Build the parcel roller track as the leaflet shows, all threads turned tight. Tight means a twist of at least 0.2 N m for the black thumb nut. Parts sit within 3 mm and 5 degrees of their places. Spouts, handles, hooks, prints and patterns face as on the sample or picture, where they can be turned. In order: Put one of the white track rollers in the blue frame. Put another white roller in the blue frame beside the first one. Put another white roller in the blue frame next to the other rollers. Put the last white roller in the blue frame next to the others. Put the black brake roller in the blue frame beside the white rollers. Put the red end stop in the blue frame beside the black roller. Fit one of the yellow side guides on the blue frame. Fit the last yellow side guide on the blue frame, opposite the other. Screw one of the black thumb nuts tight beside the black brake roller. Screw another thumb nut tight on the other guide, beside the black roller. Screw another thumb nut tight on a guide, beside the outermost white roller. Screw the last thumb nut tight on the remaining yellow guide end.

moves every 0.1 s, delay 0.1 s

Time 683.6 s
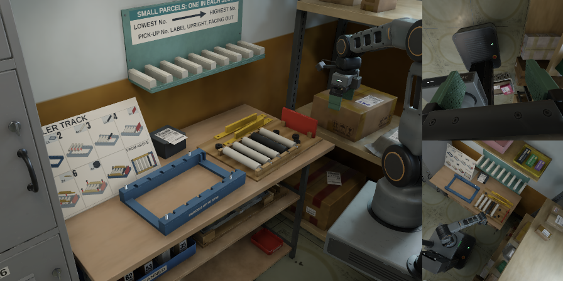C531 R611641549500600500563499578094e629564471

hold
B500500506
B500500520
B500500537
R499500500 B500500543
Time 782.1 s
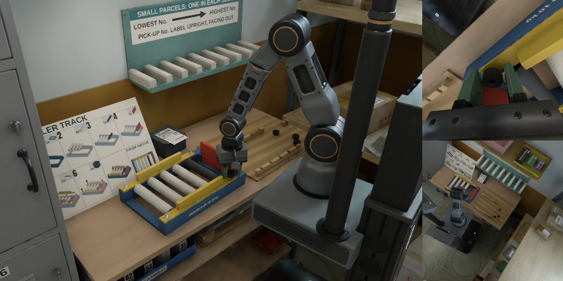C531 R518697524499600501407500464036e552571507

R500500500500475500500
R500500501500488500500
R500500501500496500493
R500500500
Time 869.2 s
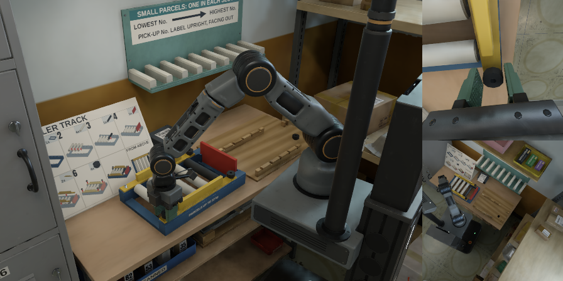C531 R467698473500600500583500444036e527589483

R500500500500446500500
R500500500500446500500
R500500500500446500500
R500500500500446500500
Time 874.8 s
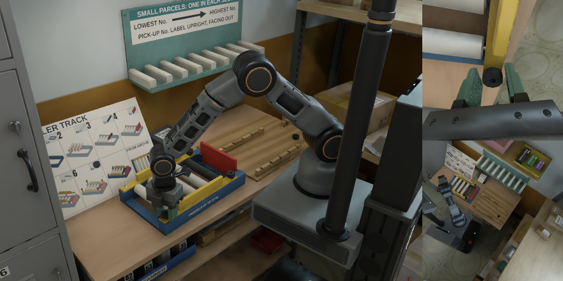C531 R467698473500600501590500457038e527589482

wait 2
R500492500
R501482501
R506471506500498500500
R512466513500494500503
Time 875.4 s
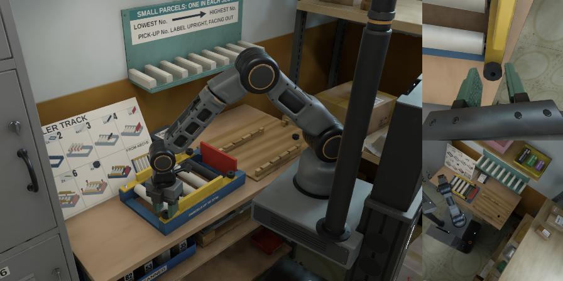C531 R467693473500600501591501458038e529587483

R522472525500489500500
R531483535500484500500
R536493540500482500500
R538498541500481499503
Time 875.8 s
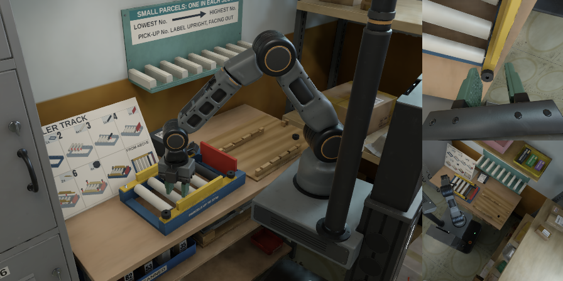C531 R477683484499600500597501474041e539577488

R538500541500481499500
R538500542500481500500
R538500542500482500500
R538501542501482499500
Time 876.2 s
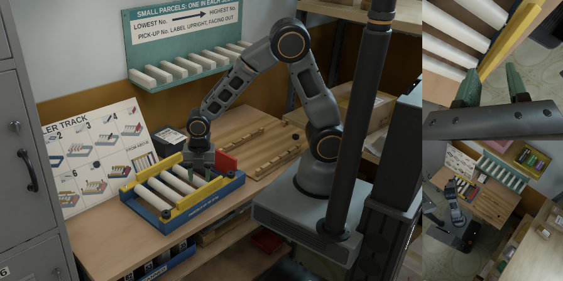C531 R493683501499600500600501501041e550571495

R537501542501481499500
R537500542501481500500
R538500542500481500500
R538500542500481499500
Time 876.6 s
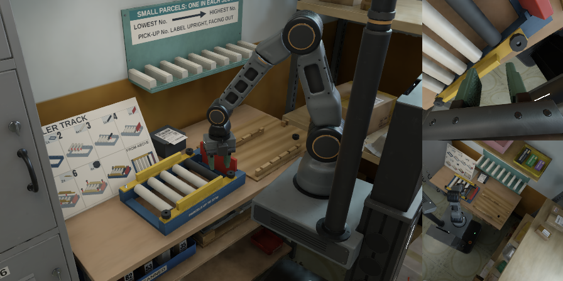C531 R509683519499600500596501528041e559567500

R537500542501481499500
R537500542501481500500
R537500542501481500500
R537500542501481499500
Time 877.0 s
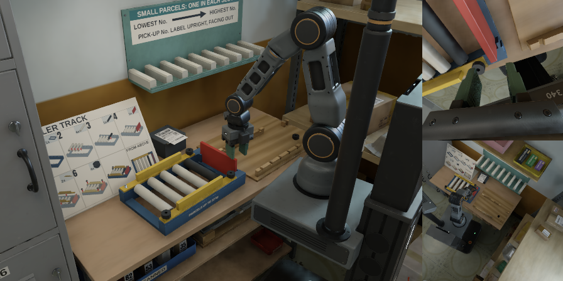C531 R525683536499600500585501553041e567566504

R537500542501481499500
R538501543500481500500
R538500543500482500500
R537500543501482499500
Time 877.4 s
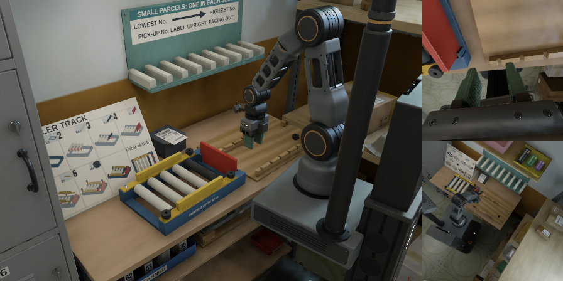C531 R541683553499600500567501574041e571566509

R537500542501481499500
R537501543501481499500
R538500544501481499500
R538500543501481499500
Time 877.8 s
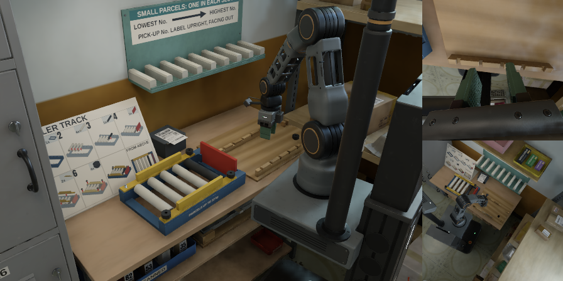C531 R557683570500600500545500589041e575567517

R538500543500481500500
R537500543500481500500
R537500543500481499500
R537501543501482499500
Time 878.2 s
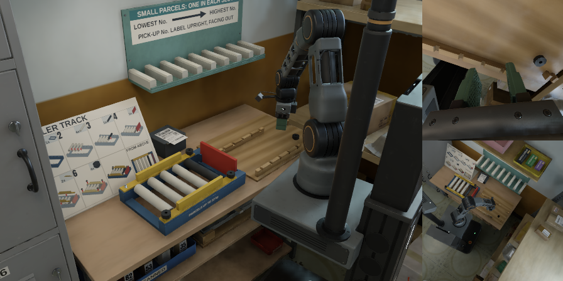C531 R572683587499600500519500598041e579571527

R534503540501483500500
R531505535501485500500
R526509530500487499500
R521514525500489499500
